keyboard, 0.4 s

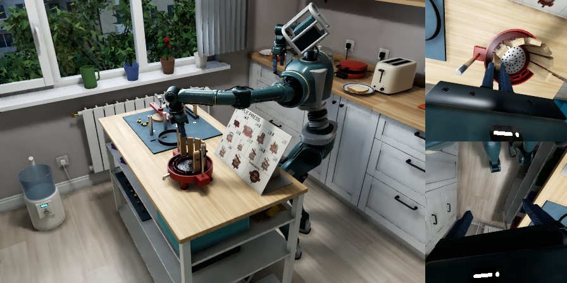R 384 640 2041, 1 100 0, -49 0 -87, 110. L -149 793 1488, 15 98 9, 50 0 -87, 11. Base. Camera 1000, 0 49 87, 100 1 0

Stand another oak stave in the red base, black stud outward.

L> a1 f6 x11
